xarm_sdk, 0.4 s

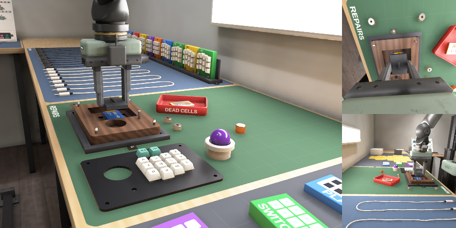R 276 -403 52, 0 0 -100, 2 -100 0, 43. Base. Camera -315 -247 235, 84 -42 -34, -43 -90 3
arm.set_servo_cartesian([276.0, -403.1, 51.6, 179.9, 0.2, 1.0])
arm.set_gripper_position(332)
base.move(0.0, 0.0, 0.0)

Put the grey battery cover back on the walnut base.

arm.set_servo_cartesian([276.8, -402.5, 45.6, 180.0, 0.1, 1.1])
arm.set_gripper_position(257)
base.move(-0.1, 0.0, 0.0)
